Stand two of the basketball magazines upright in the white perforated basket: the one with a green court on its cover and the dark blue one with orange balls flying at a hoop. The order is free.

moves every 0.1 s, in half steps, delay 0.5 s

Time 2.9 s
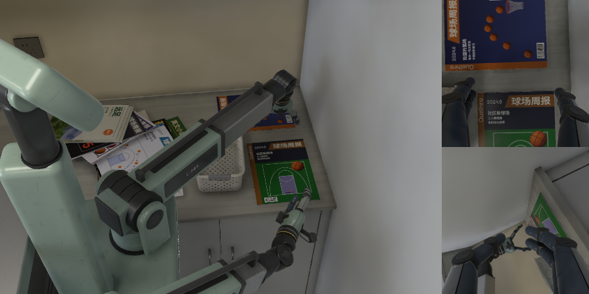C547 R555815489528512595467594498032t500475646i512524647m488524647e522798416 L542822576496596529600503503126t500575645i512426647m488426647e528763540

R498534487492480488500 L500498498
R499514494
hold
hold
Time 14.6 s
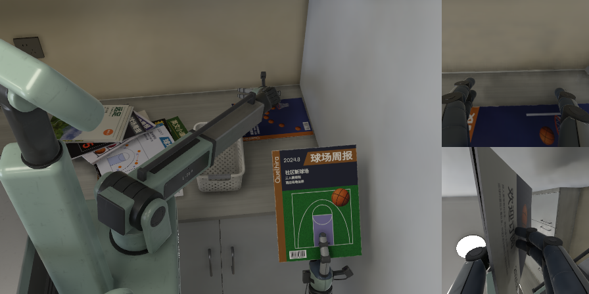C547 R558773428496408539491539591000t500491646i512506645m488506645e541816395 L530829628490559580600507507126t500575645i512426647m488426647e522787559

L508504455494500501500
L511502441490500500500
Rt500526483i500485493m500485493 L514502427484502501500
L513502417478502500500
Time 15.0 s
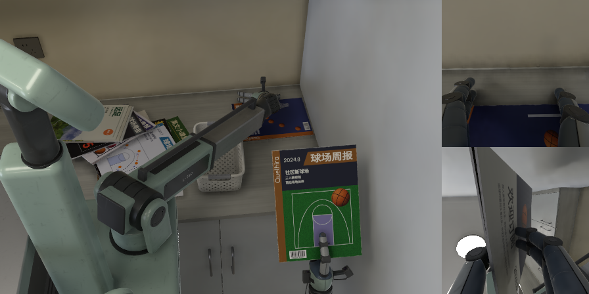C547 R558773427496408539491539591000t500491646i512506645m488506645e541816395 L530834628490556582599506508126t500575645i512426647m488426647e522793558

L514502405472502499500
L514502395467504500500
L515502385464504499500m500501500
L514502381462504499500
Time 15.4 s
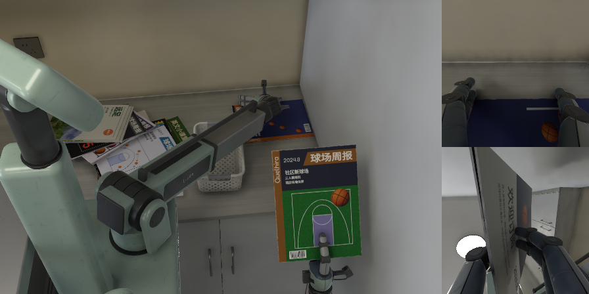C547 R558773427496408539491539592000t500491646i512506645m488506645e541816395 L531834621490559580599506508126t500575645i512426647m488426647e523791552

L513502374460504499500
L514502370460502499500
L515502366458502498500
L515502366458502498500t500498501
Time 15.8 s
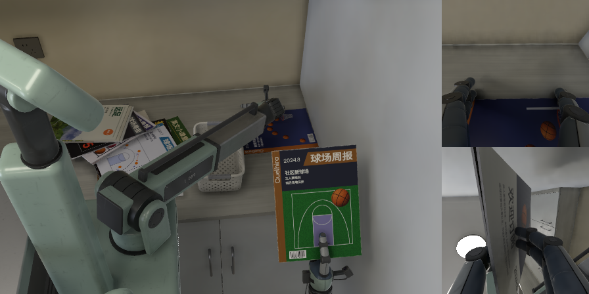C547 R558773427496408539491539592000t500491645i512506645m488506645e541816395 L533834606492570571600505507126t500576645i512426647m488426647e523785544

L515502364456502498500
L515502366458502498500
L515502364462502499500
L515502364468502498500t500497502
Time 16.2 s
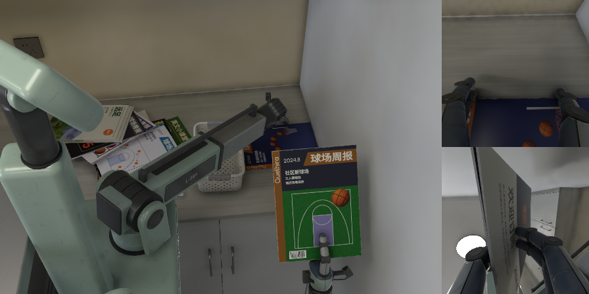C547 R558773427496408539491539592000t500491645i512506645m488506645e541816395 L535834588494583556600504505126t500576645i512426647m488426646e523779535

L515502364476502500500
L515502364484500501500
L514502370487500502500t500497501m500502501
L512502382
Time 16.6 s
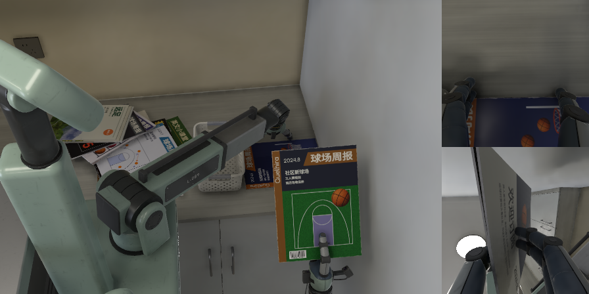C547 R558773427496408539491539592000t500491645i512506645m488506645e541816395 L538834565496593536600503503126t500576645i512426647m488426646e523773527

L508504402
L506504422
L505504440
L505504454t500497500
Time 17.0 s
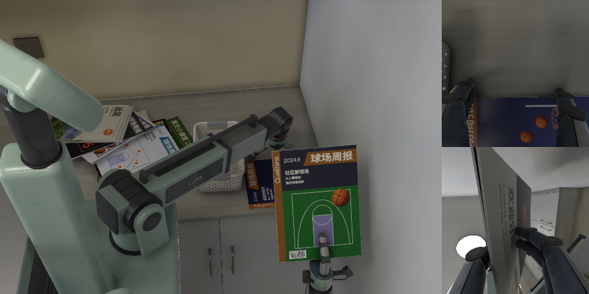C547 R558773427496408539491539592000t500491645i512506645m488506645e541816395 L540834548497596528600502503126t500575646i512426647m488426646e523772514

L504504468
L504502480498502502500
hold
L501502494
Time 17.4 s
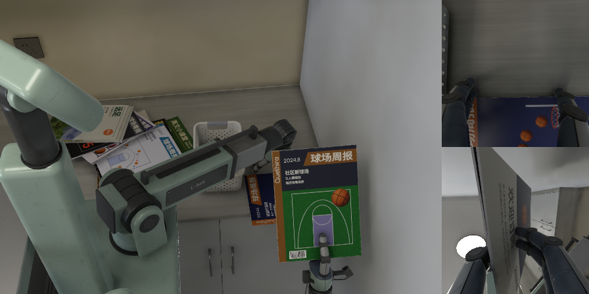C547 R558773427496408539491539592000t500491645i512506645m488506645e541816395 L541834535497596527600502504126t500575646i512426647m488426647e523771503

Lt500498501
Rt500527483i500486494m500486494
L500498498t500494501i500506500m500507500
L501478504t500487500i500512500m500512500
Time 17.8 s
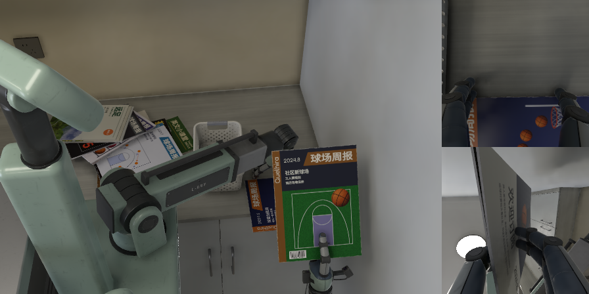C547 R558773427496408539491539592000t500491645i512506645m488506645e541816395 L541834531497596526600502503126t500574645i512426647m488426647e523771501

L502450513498504502500i500512500m500512500
L506414511496512497500t500489500i500511500m500512500
L509386504495522493500t500493500i500511500m500511500
L514372488492534490500t500495500i500511500m500512500
L519368477490540488500t500495500i500511500m500512500
L520370471488546486500t500494500i500511500m500512500
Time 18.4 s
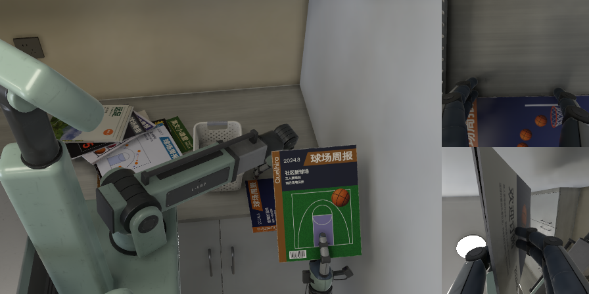C547 R558773427496408539491539592000t500492645i512507646m488507646e541816395 L541832532497597526600502503110t500564646i512437647m488437647e523769501

L520372467489548484500t500493500i500511500m500512500
L520372467489548484500t500492500i500511500m500512500
L523372466489548484500t500491500i500510500m500505500
L523372466488548486500t500491500i500505500m500505500
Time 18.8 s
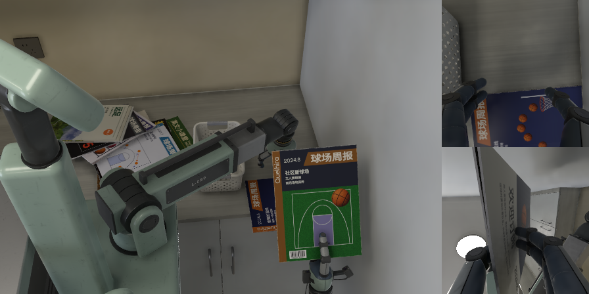C547 R558773427496408539491539592000t500492645i512507646m488507646e541816395 L543817532503597523600499491092t500557646i512448647m488448647e521755502

L523372466488548486500t500491500i500504500m500503500
L521372461488548486500t500490500
L521372455489548484500t500492499i500509499m500508499
L519372442489546484500t500496500i500501500m500501500
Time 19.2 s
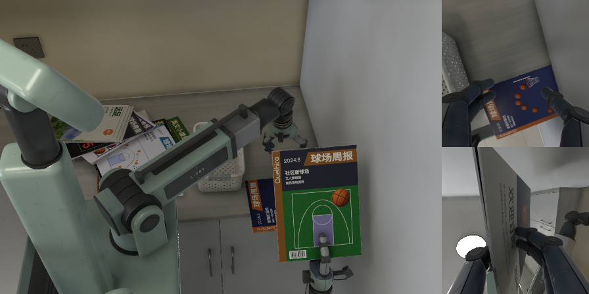C547 R558773427496408539491539592000t500492645i512507646m488507646e541816395 L546797527516598515594490468070t500549646i512461647m488462647e517739502

L519374432488546486500t500492499i500505499m500506499
L519376422488544486500t500500501i500497500m500497500
L517378418488544488500t500501500
L515378417488542486500
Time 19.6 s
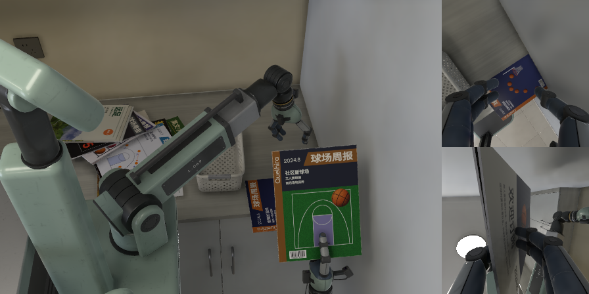C547 R558773427496408539491539592000t500492645i512507646m488507646e541816395 L550778521525597504582481446055t500538646i512466647m488465647e516724503

L515378417488542486500
L517378418488542486500
L518380416490542486500
Rt500527482 L518392406491540484500
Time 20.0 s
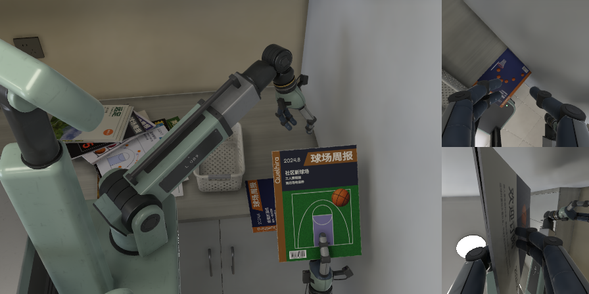C547 R558773427496408539491539592000t500492645i512507646m488507646e541816395 L553759511533594492565471429047t500533645i512469646m488469646e516710501

L516410391491540482500
L515444377490536486500
L514472368492534490500
L511492384493526495500
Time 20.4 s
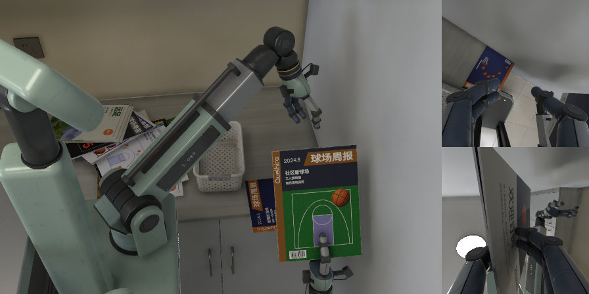C547 R558773427496408539491539592000t500492645i512507646m488507646e541816395 L556740498536591479546463419051t500535645i512467646m488466646e517696498

L509500408494520497500
L504502444
hold
hold
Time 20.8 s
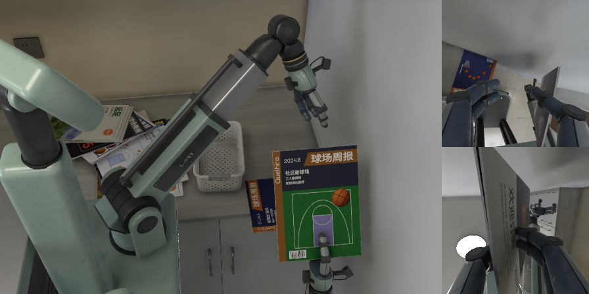C547 R558773427496408539491539592000t500492645i512507646m488507646e541816395 L558728482538587468525457413051t500535645i512467646m488466646e518689489

L501498496498502500500
hold
hold
hold
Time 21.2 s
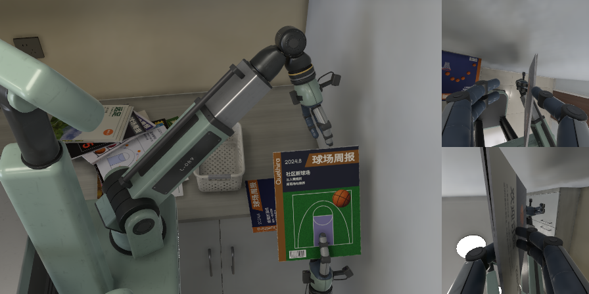C547 R558773427496408539491539592000t500492645i512507646m488507646e541816395 L559727467535585462515454412051t500535645i512467646m488466646e520690482

L500494488t500495500i500505500m500505500
L503492474502500500500
L503496460504500503500t500495500i500505500
L505508452505502505500t500495500i500505500m500505500
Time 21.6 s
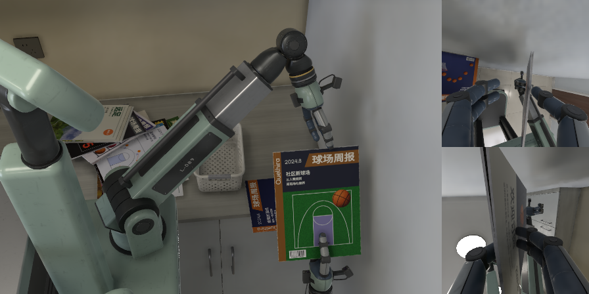C547 R558773427496408539491539592000t500492645i512507646m488507646e541816395 L560727467535585461514454413051t500535645i512467646m488466646e520690482

L506524448507502507500t500495500i500505500m500505500
L506540446509504508500t500495500i500505500
L505546452511504508500t500495500i500505500m500504500
L504546458511504508500t500495500i500505500m500504500
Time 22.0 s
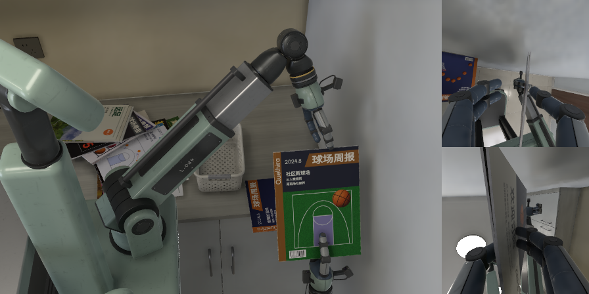C547 R558773427496408539491539592000t500492645i512507646m488507646e541816395 L560727463535585461514454412042t500530645i512471647m488470646e520689479

L504534470507504507500t500495500i500505500m500504500
L504524480505502505500t500495500i500505500m500504500
L502514488t500495500i500505500m500504500
Lt500495500i500505500m500504500
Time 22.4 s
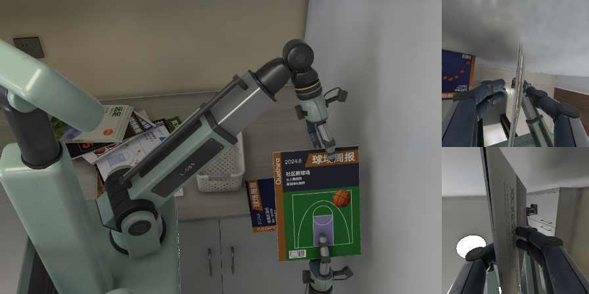C547 R558773427496408539491539592000t500492645i512507646m488507646e541816395 L561733456530588465515459410030t500524645i512477646m488476646e523692471

Lt500495500i500505500m500504500
Lt500495500i500505500m500504500
Lt500495500i500505500m500504500
Lt500495500i500505500m500504500
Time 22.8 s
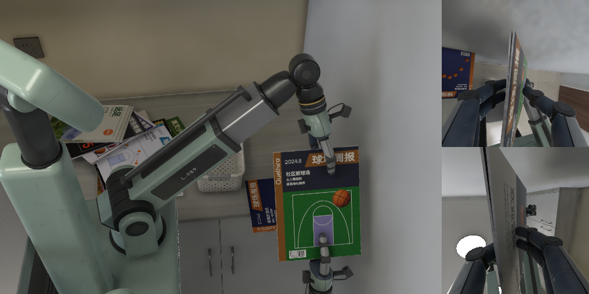C547 R558773427496408539491539592000t500492645i512507646m488507646e541816395 L561737453528590467515462409019t500518645i512483647m488480646e524695467

Lt500495500i500505500m500504500
Lt500495500i500505500m500504500
Lt500499500i500502500m500504500
Lt500501500i500500499m500504501
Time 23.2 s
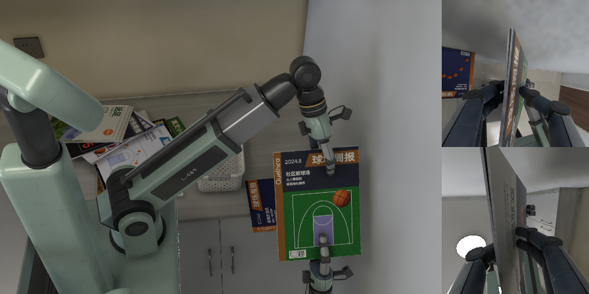C547 R558773427496408539491539592000t500492645i512507646m488507646e541816395 L561737452528590467515462409010t500513645i512488647m488484646e524696466

Li500500499m500504500
Lm500505500
Lt500498499i500501499m500501499
Lt500489495i500508497m500507497
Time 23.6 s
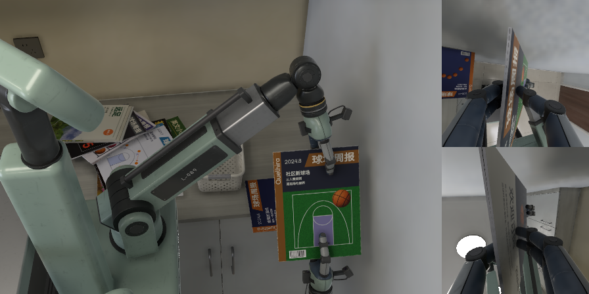C547 R558773427496408539491539592000t500492645i512507646m488507646e541816395 L561737452528590467515462409002t500509646i512491647m488489646e524696466

Lt500480490i500515494m500514493
Lt500475486i500519491m500519491
Rt500521487i500489495m500489496 Lm500518490
Rt500508497i500496499m500496499 Lm500519491
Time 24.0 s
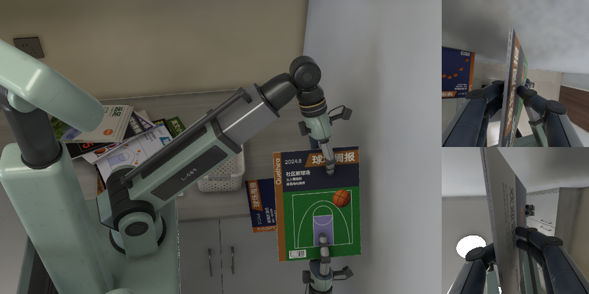C547 R558773427496408539491539592000t500492645i512507646m488507646e541816395 L561737452528590467515462409002t500511646i512491646m488492647e524696466

Rt500499500i500501500m500501500 Lt500478487i500518491m500519490
Rt500497500i500503500m500503500
Rt500495499i500505500m500505500
Rt500484499i500516500m500517500
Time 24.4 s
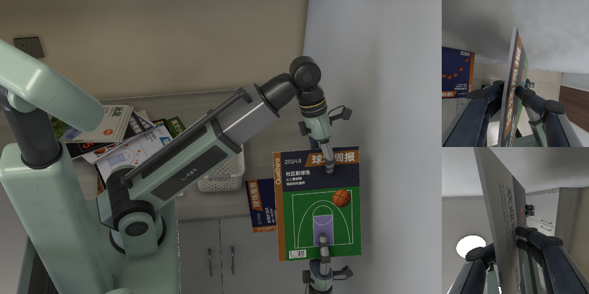C547 R558773427496408539491539592000t500492645i512507646m488507646e541816395 L561737452528590467515462409000t500507645i512493646m488492646e524696466

Ri500518500m500519500
Rt500490501i500517500
Ri500511499m500505500
Rm500499500
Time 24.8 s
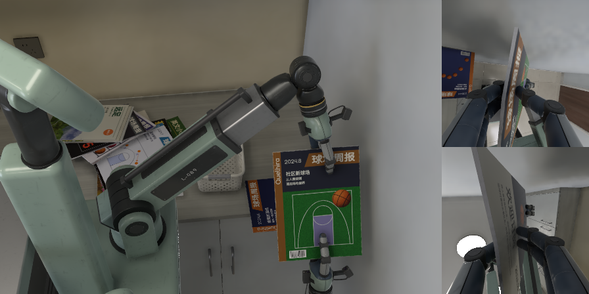C547 R558773427496408539491539592004t500489645i512510646m488510646e541816395 L561737452528590467515462409000t500507645i512493646m488492646e524696467

Ri500497501m500496501
Ri500494501
hold
Ri500496500m500497500
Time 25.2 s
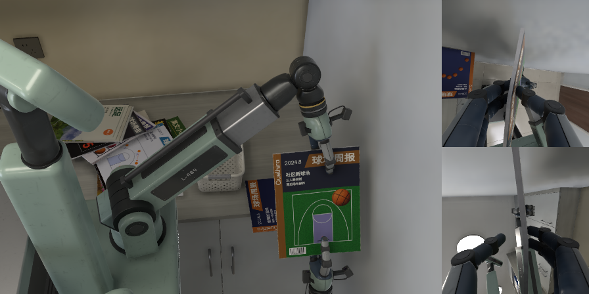C547 R558773427496408539491539592037t500475646i512530646m488528646e541816395 L561737452528590467515462409000t500507645i512493646m488492646e524696466

hold
Rm500498499
hold
hold
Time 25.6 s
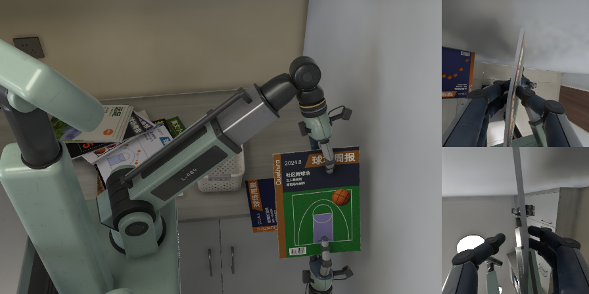C547 R558773427496408539491539592034t500475646i512526647m488525647e541816395 L561737452528590467515462409000t500507645i512493646m488493646e524696466

R500500498 L500496502
R501508496498500500500 L495486507500500498500
R503516494496500499500 L491474517501498496500
R505526493492500499500 L482458531501496492500
R506530491490500498500 L475448548502492490500
R506532491490500500500m500500499 L468448571501484492500
R503528493492498500500 L464456593501476494500
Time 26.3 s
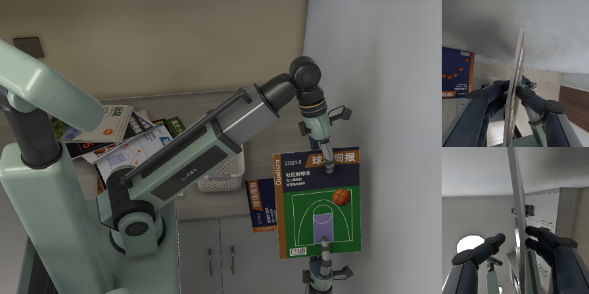C547 R558773427496408539491539592032t500475646i512525647m488524647e541816395 L561737453528590467515462409000t500507645i512493646m488493646e524696467

R503520494 L462472615500466498500
R502512498496500499500m500500501 L460488627502460502500
R498508512492500499500m500500501 L459506631502454509500
R493510527486500497500 L456518628506452511500
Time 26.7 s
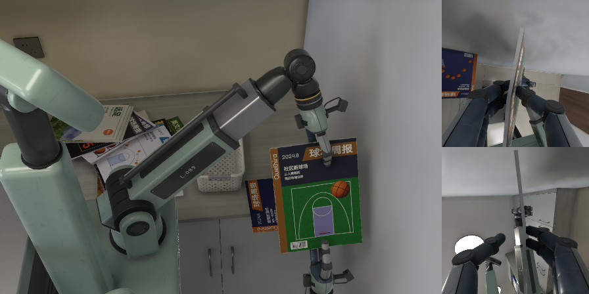C547 R559777426496409542491542590032t500475646i512525647m488524647e542819392 L559731457532589468515462409000t500507645i512493646m488493646e519691471

R484518552474500497500 L450528625505452515500
R476528573462500495500 L445532622507452516500
R471538588454500495500 L439532619507452518500
R469546592448500494500 L434532614507452518500
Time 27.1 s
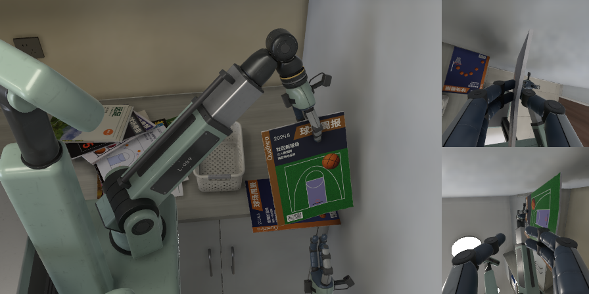C547 R560780426495411545491545589032t500475646i512524647m488524646e543821391 L553728475538589475530462413000t500508645i512494645m488492646e512689482

R469554590448500494500 L428530611507450518500
R470560584446500494500 L423530608507450518500
R471564578446500494500 L417530605509450518500
R472568572446500494500 L414528602507452518500
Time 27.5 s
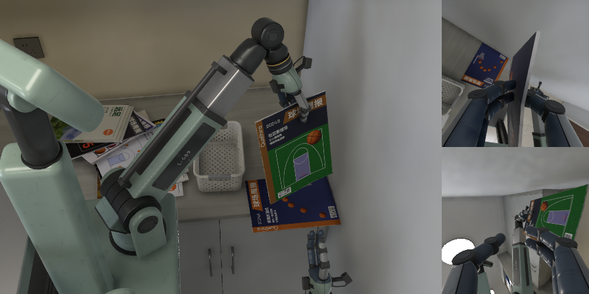C547 R557784436494420559492559580032t500475646i512524647m488524647e541819392 L545733497536593488557468424000t500508645i512494645m488493646e507691492

R471572566446500494500 L409528597507452518500
R473576560446500494500 L404526592507452518500
R474578554446500494500 L398524587507452518500
R475580546446500494500 L393524582507452520500
